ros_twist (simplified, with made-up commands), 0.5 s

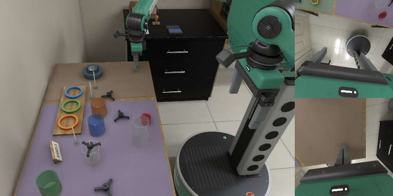R 529 -210 898, 1 0 -100, 0 -100 0, 2. L 315 397 1167, 0 0 -100, 0 -100 0, 110. Camera 601 789 1549, -10 -74 -66, -99 10 4

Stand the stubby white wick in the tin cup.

right_twist: {linear: {x: 0.145, y: 0.017, z: 0.103}, angular: {x: 0.00, y: 0.00, z: 0.00}}
right_gripper: {position: 0.004}
left_twist: {linear: {x: 0.000, y: 0.000, z: 0.000}, angular: {x: 0.00, y: 0.00, z: 0.00}}
left_gripper: {position: 0.110}
